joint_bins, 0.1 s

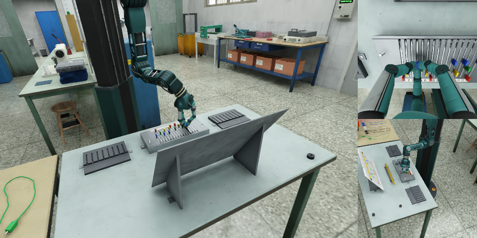R joints 37 -12 109 31 -71 127, 331 -122 886, 0 0 -100, -98 -21 0, 2, tips 0 -10 152, 8 5 152, -7 4 152. Torso joints 828. Base. Camera 568 -937 1375, -28 83 -48, 96 28 -6

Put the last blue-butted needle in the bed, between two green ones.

128 128 127 128 129 127 0 128 128 128 128 128 128 128 128 128 128 128 128 128
